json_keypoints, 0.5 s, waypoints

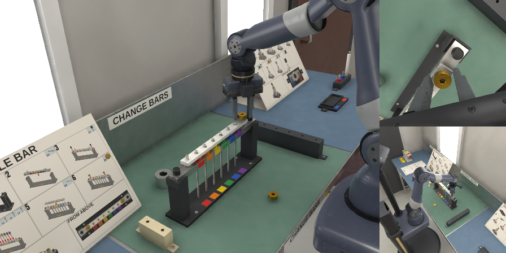R 483 -26 187, 1 -1 -100, -61 -79 0, 37. Base. Camera -71 863 712, 58 -67 -47, -77 -63 -6
{"arm": {"points": [481.9, -25.5, 306.5, 499.9, -3.8, 186.5, 465.3, -48.6, 186.6]}, "base": [0.0, 0.0, 0.000]}

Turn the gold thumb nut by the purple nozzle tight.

{"arm": {"points": [481.4, -25.7, 306.1, 487.9, -17.8, 186.1, 476.4, -34.2, 186.1]}}
